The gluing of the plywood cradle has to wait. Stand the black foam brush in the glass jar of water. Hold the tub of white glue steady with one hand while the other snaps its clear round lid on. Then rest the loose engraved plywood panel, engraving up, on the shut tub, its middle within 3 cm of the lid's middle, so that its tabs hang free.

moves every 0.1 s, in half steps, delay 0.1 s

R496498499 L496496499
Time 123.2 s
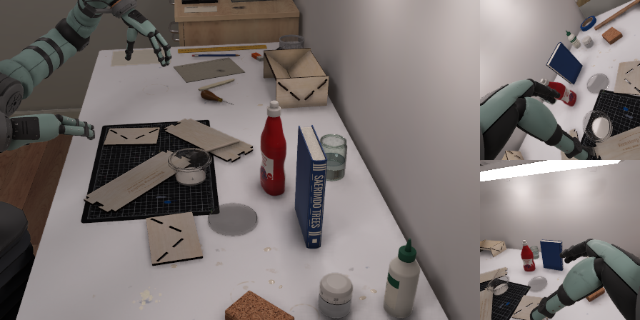C531 R424615461508564577599487501081t513490603i518589604m503590605e358639387 L443627577500600500407500537080t513510603i518411604m503411605e385630631

R498502498 L498502498
R500514498e496504491 L500514498e506514497
R502530498e495512485 L500526498e509532496
R503542495500500502500e499526484 L502538498500500502500e513546495
R501546496e499534484 L502548498e511552496
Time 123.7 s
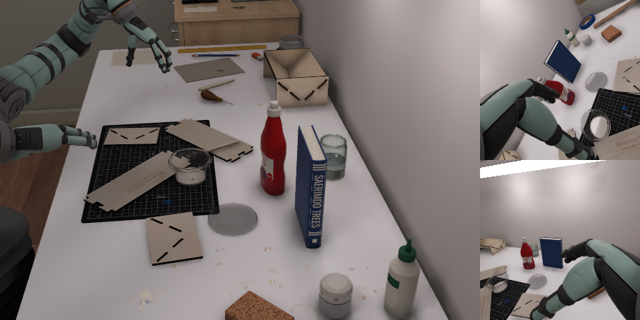C531 R425620461508564577599487501081t513490603i518589604m503590605e357641385 L443633577499600500407499537080t513510603i518411604m503411605e385634630

R498548498e503538485 L500548498e510554498
R496542501e506538487 L498542498e509550496
R496534499e510538490 L496534499e513546495
R498532498502500500500e510536490 L496532499e513544495
R498536498e510538490 L498536498e511544496
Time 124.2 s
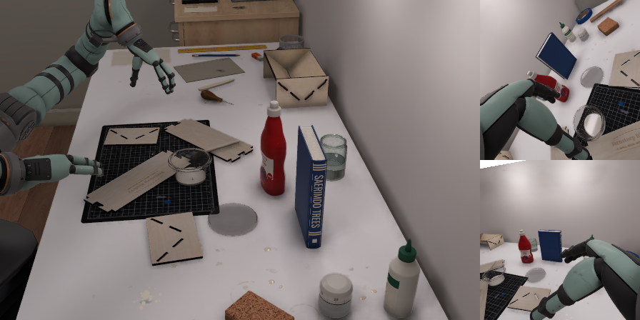C531 R425633461507564577599488501081t513490603i518589604m503590605e358650381 L444646577499600500407499537080t513510603i518411604m503411605e388648630

R496534499e513538492 L498534498e511544494
R496534499e512538490 L496534501e511544494
R496538501e514540489 L496536501e511548494
R496536501e517542491 L496536499e513548494
R496534501e517542491 L494534499e511546494
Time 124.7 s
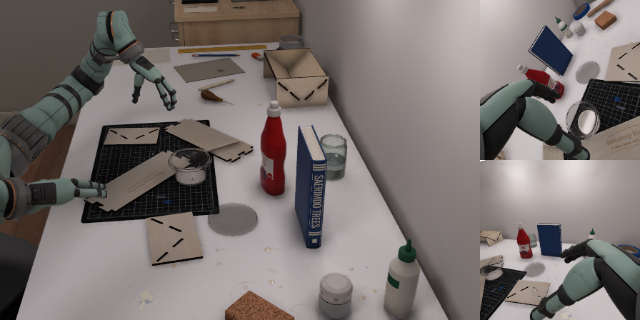C531 R425645461507563577599488500081t513490603i518589604m503590605e361661378 L444657577499600500407499537080t513510603i518411604m503411605e391662629

R492530501e517538491 L494530501e507542495
R490520500500500498500e519534492 L492522501e509538492
R490504502 L490508502500500498500e503520495
R492494501500500498500 L492496501e496504501
Le496492501
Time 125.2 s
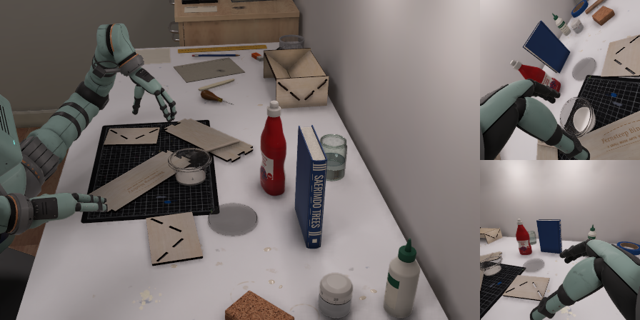C531 R425650461508563577599487500081t513490603i518589604m503590605e365670376 L443663577500600500407500537080t513510603i518411604m503411605e392673627

hold
L500500498
hold
hold
Li499500500m500510501
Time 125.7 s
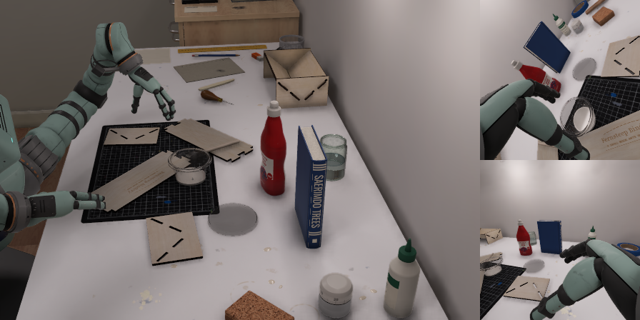C531 R424650461508563577599487500081t513490603i518589604m503590605e365669376 L443663577500600500407500537080t513510603i518411604m503411605e391672628

Li497500500m500536490
Li496500500m501550470
Li496500500m502539461
Lm502519469
Lm501505485
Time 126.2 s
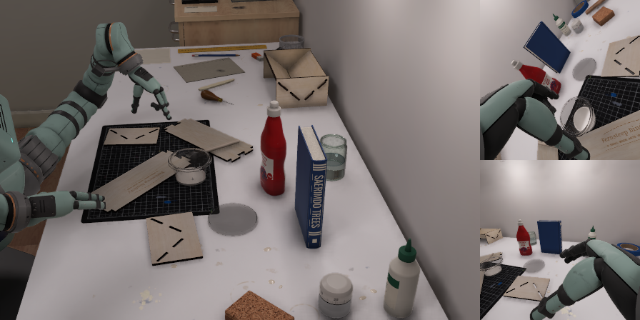C531 R424650461508563577599487500081t513490603i518589604m503590605e365669376 L443663577500600500407500537062t513510603i514411604m505461574e391672628

Lm500502494
Lm500501496
L500500502500502500500t500495501i500505501m500500497
L508504509500504500500t500491500i500510496
L522512520498510500500t500489496i500512492
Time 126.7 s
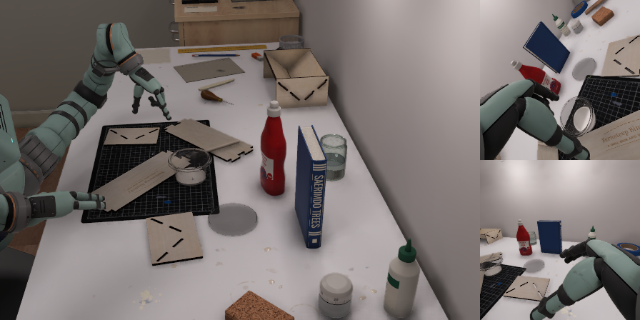C531 R424650461508563577599487500081t513490603i518589604m503590605e365669376 L443664578500600500408500538056t513508604i513416605m505464563e391672628

L539524533498516500500t500487489i500510489
L552532547498522502500t500488487i500509488
L559536556498524502500t500489490i500510493
L564540559498526500500t501489495i501510497
L566540559498528500500t501491498i501506499
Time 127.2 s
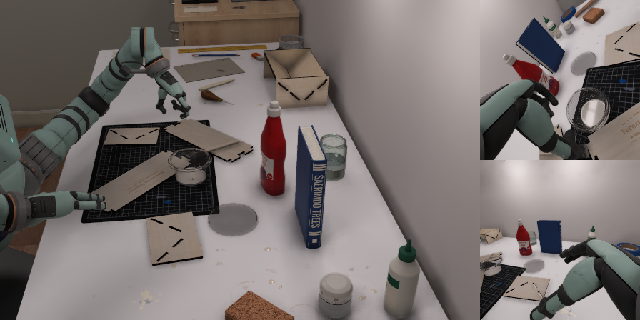C531 R424650461508563577599487500081t513490603i518589604m503590605e365669376 L457672590497600498416499555028t513489592i513434592m505463563e393678628

L566540559498528500500t500493498i501505498m500500499
L566540557498526500500t500501500i500502500m500501500
L566540559498526502500t500499500m500501500
L566540557498528502500m500500501
L556534549500524500500t500498499i501504499m500499500
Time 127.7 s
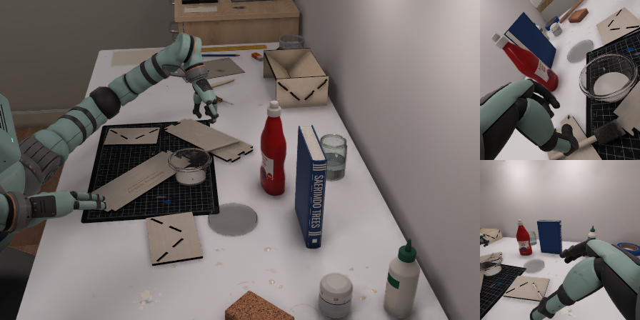C531 R424650461508563577599487500081t513490603i518589604m503590605e365669376 L476685606493600495434499575018t514483591i514440592m505464562e401678625

L537524534502514498500t501489497i502513495m500500498
L522516522502508498500t500499500i500500499m500499500
L515514517500506498500i499496501m500500501e529486482
L515516517500506498500m500500501e533502482
L518524519500506500500e539516479
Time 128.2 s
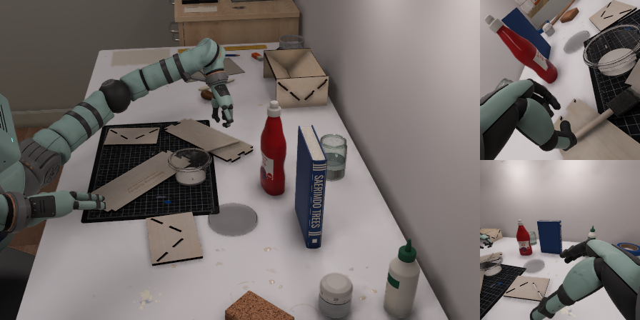C531 R424650461508563577599487500081t513490603i518589604m503590605e365669376 L485692615493600495444500583014t514479590i514442591m505463563e410669618

L520536519502504500500e543536480
L519540513502504500500e539540479
L511534506e530530486
L504520501e517520491
hold
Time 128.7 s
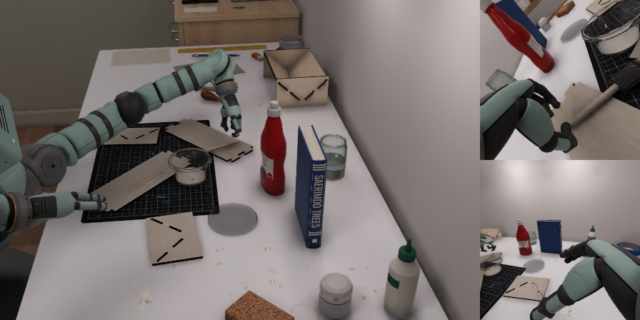C531 R424650461508563577599487500081t513490603i518589604m503590605e365669376 L491702619492600495447500585016t514481590i514440591m505464562e420676613

hold
hold
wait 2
L493496497
L491494498
L489494498
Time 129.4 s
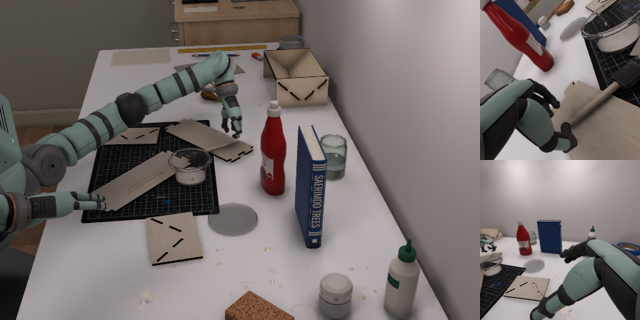C531 R424650461508563577599487500081t513490603i518589604m503590605e365669376 L491703619492600496447499585016t514481590i514440591m505464562e420677613

hold
hold
L496510499
L496522501e508526499
L496524501e508532499
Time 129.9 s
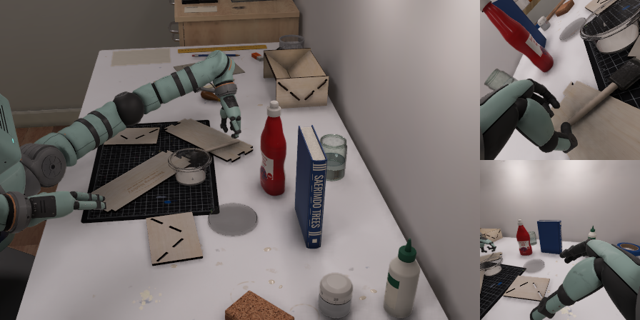C531 R424650461508563577599487500081t513490603i518589604m503590605e365669376 L490703619492600496447499585016t514481590i514440591m505464562e419678614

L496522501500498500500e502526500
L496522499e502526500
L495514497e502520500
L495506497
hold
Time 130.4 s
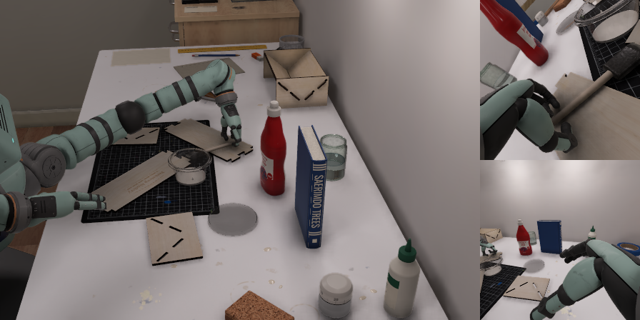C531 R424650461508563577599487500081t513490603i518589604m503590605e365669376 L490710619492600496446499584016t514481590i514440591m505464562e419684615

hold
Lt500497500i500503500
Lt501495500i501505500
hold
Li501505500
Li500505500
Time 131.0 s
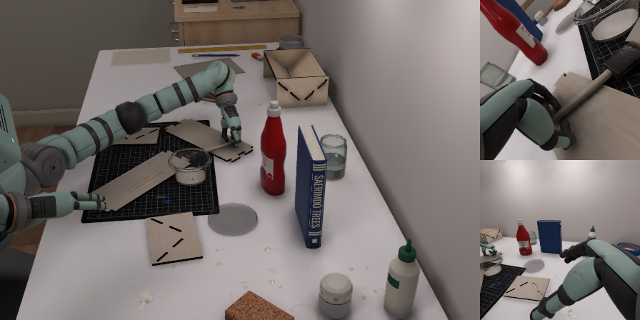C531 R424650461508563577599487500081t513490603i518589604m503590605e365669376 L490711619492600496446499584010t514477590i515444591m505464562e419685615

Lt500499500
Lt500498500i500505500
Lt500497500i501505500
Lt500497500i501505500
Lt500497500i501505500
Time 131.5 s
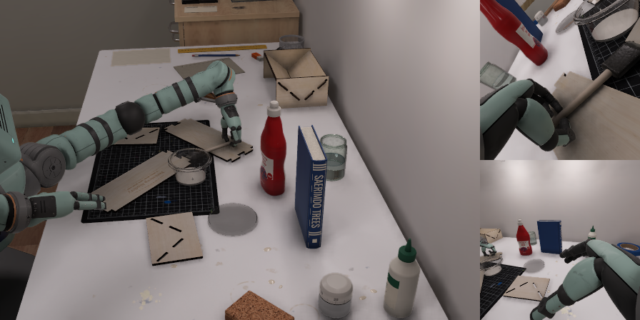C531 R424650461508563577599487500081t513490603i518589604m503590605e365669376 L490711619492600496446499584004t515474590i515451592m505464562e419685615

Lt500501500i499500500
Lt500499499i500502499
Lt500497497i500504497m500500498
Lt501495497i501505497m500500497
hold
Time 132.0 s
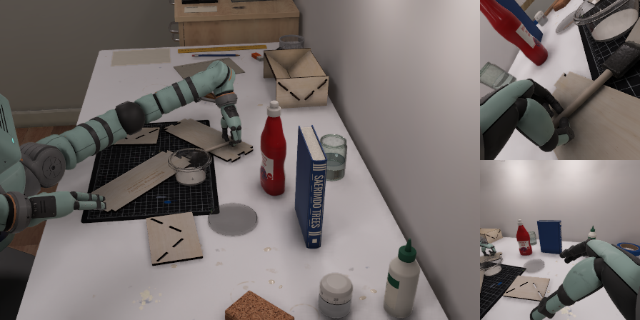C531 R424650461508563577599487500081t513490603i518589604m503590605e365669376 L490711619492600496446499584002t515473590i516453591m505464562e419685615

Lt501494498i501506497m500500497
Li501506498m500500497
hold
Lm500500497
hold
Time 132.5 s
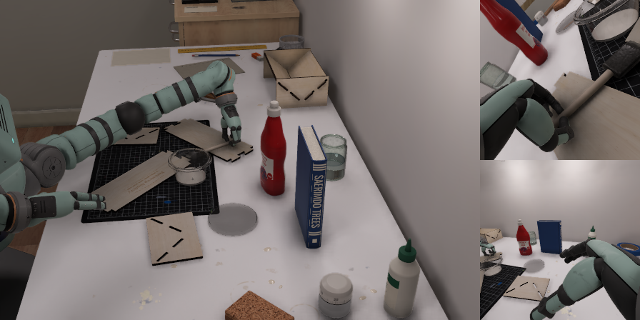C531 R424650461508563577599487500081t513490603i518589604m503590605e365669376 L490711619492600496446499584001t515473590i516454592m505463557e419685615

hold
Li501505497m500500498
hold
L497496496
Lm500499499
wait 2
L496494499
L496488499
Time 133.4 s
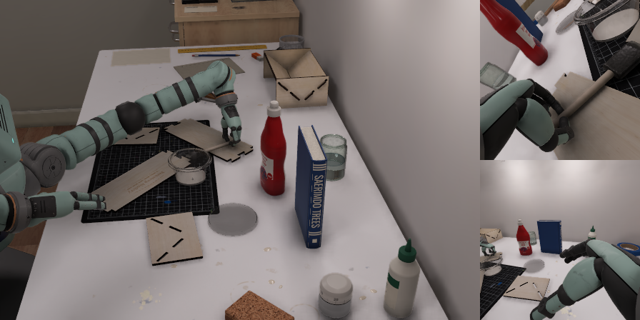C531 R424650461508563577599487500081t513490603i518589604m503590605e365669376 L491711619492600496446499584001t515473590i516454592m505463553e419685615

L496474501
L500460502500500498500
L509440502501500492500
L518424501503500485500
L528426497508500476500
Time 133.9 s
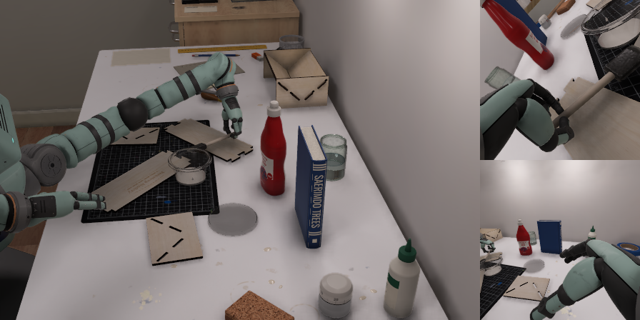C531 R424650461508563577599487500081t513490603i518589604m503590605e365669376 L492702620495600495446501584001t515473590i516454592m505463553e422680612

L535436491508500468500
L539442491508500464500
L541446490507498462500
L541446488509498462500
L539446491509500462500
